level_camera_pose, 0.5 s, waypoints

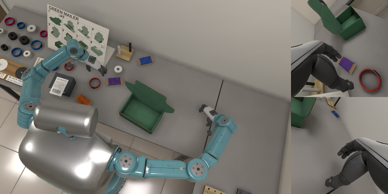R 406 1245 366, 0 100 0, -33 0 94, 72, tips 15 3 125, 21 90 126, 4 91 125. L -228 1244 640, 0 100 0, -96 0 27, 72, tips 15 -3 124, 21 -90 126, 4 -90 125. Base. Camera 1381, 5 93 36, 100 -5 0
R601811342500600500467500594072t500500500i500500500m500500500 L443811410500600500404500527072t500500500i500500500m500500500 B500500500

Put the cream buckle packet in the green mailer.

R601811341500600500467500594072 B550551558
